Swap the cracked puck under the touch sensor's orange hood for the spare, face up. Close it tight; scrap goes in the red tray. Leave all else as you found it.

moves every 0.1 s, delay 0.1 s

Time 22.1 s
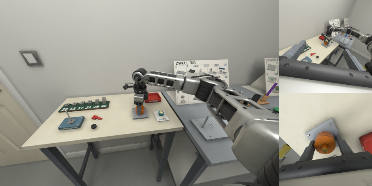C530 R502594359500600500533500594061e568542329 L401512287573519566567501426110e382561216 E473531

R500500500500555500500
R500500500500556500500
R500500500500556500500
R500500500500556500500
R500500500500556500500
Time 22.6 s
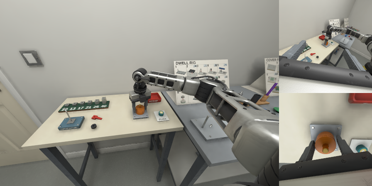C530 R502594359500600500598500520061e568544329 L401512287573519566567501426110e382561216 E473531

R500500500499556500500e501497500
R499500500499555500500
R500500500500556500500
R500500500500556499500
R500500500500556499500
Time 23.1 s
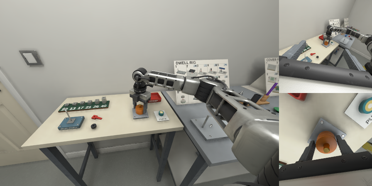C530 R502594359500600500566500425061e568543329 L401512287573519566567501426110e382561216 E473531

R500500500500554500500
R500500500500537500500
R500500500500515500500
hold
R500500500500500500460
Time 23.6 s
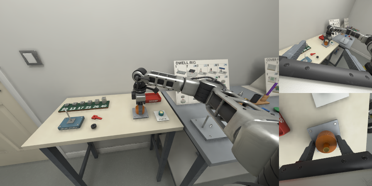C530 R502594359500600500508500400061e567544329 L401512287573519566567501426110e382561216 E473531

R501500500500500500460
R500500502500500500490
R500500502500500500490
R500500502500498500490
R500500502500481500500
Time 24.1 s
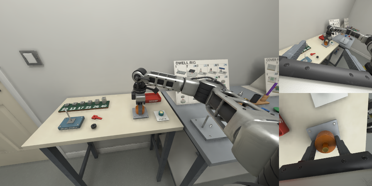C530 R502594359500600500509500400053e567544329 L401512287573519566567501426110e382561217 E473531

R501500502500459501500
R500500502500447501500
R500500502500444500500
R500500502501444500500
R500500502501444501500
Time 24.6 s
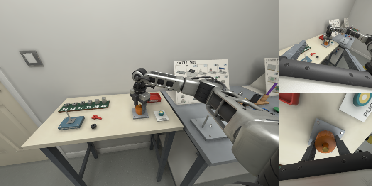C530 R502594358500600500584500445053e567544329 L401512287573519566567501426110e382561217 E473531

R500500503500443501500
R500500503500443501500
R499500503501443501500
R499500503501443501500
R499500503501443501500
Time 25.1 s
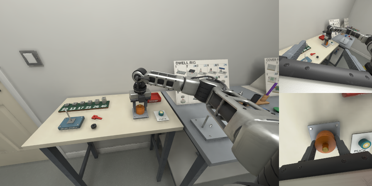C530 R503594358501600499590499545053e567543329 L401512287573519566567501426110e382561217 E473531

R499500503501444501500e502494500
R498500502500444502500
R498500502500443502500
R498500502500443502500
R498500502500443502500
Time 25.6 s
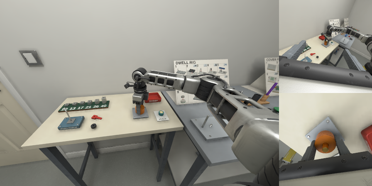C530 R503593359501600500507500600053e568541329 L401511287573519566567501426110e382560217 E473531

R498500502500443501500
R498499501499443501500
R498499501499443501500
R498499501499443501500
R498499501499443501500
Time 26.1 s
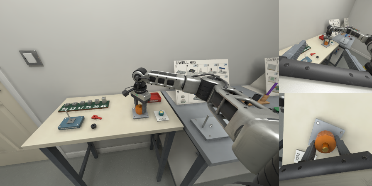C530 R503593359500600500418500557053e568541329 L401511287573519566567501426110e382560217 E473531

R499499501500443500500
R499499500500443500500
R499499500500443500500
R499499500500444500500
R499499500500446500500e500496500
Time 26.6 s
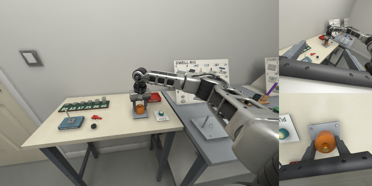C530 R502593359500600500410500457053e568541329 L401511287573519566567501426110e382560216 E473531

R500499501500463500500
R500499501500485500500
R500499501500497500500
hold
R500499501500500500514
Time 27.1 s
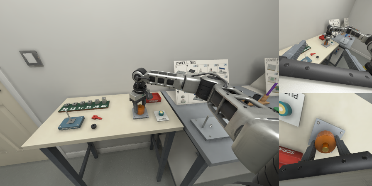C530 R502594359500600500429500429053e568541329 L401512287573519566567501426110e382561216 E473531

R500499501500500500509
hold
hold
R500501499500502500500
R500501499500519500500
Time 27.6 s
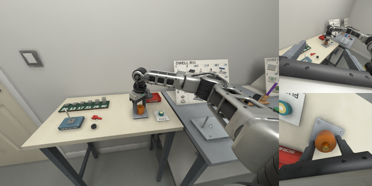C530 R502593359500600500429500430062e568540329 L401512287573519566567501426110e382561216 E473531

R500500500500541500500
R500500500500553500500
R500500500500556500500
R500500500500556500500
R500500500500556500500
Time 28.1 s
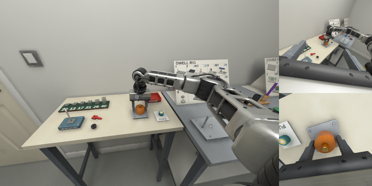C530 R502593359500600500401500513062e568541329 L401512287573519566567501426110e382561216 E473531

R500501500500556500500
R500500500500556500500e501497500
R500500500500555500500
R500499500500555500500
R500500500500556500500
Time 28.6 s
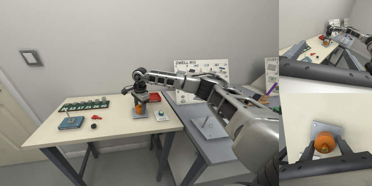C530 R502593359500600500461500592062e568541329 L401511287573519566567501426110e382560216 E473531

R500500500500556500500
R500501500500556500500
R500500500500556500500
R500500500500556500500
R500500500500556500500
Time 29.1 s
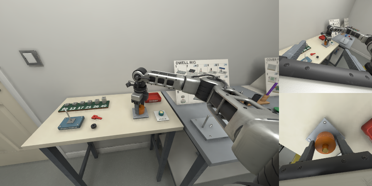C530 R502593359500600500560500580062e568542329 L401511287573519566567501426110e382560216 E473531

R501500500500556500500
R500500500499555500500
R500500500499555500500
R500500500500556499500
R500500500500556499500e500498500
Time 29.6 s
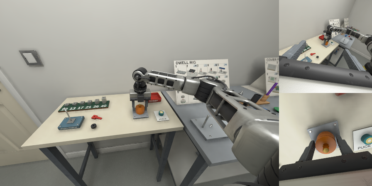C530 R502593359500600500599500489062e568543329 L401511287573519566567501426110e382560216 E473531

R500500500500556500500
R500500500500556500500
R500500500500556500500
R500500500500556500500
R500500500500554500500
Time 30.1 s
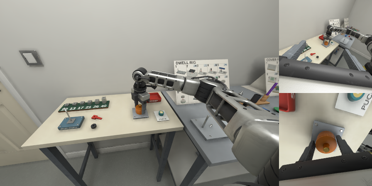C530 R502593359500600500540500409062e568544329 L401512287573519566567501426110e382561216 E473531

R500500500500537500500
R500500500499515500500
hold
R500500500500500500460
R500500500500500500460
